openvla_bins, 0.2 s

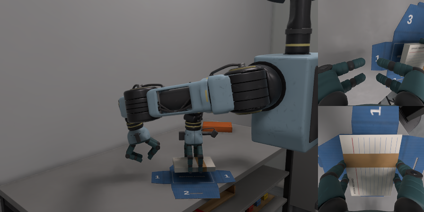R 128 214 1164, 2 98 20, 3 20 -98, 101, tips 19 -58 132, 19 59 132, -19 58 132, -19 -59 132. L -48 207 1170, 27 94 19, 96 -27 -2, 20, tips 19 18 109, 19 -18 109, -19 -19 110, -19 18 110. Base. Camera 496, -1 -98 -20

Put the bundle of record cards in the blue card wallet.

127 136 128 128 128 128 196 128 128 128 128 128 128 128 128 128 128 128 128 128 128 128 128 128 128 46 128 128 128 128 128 128 128 128 128 128 128 128 128 128 128
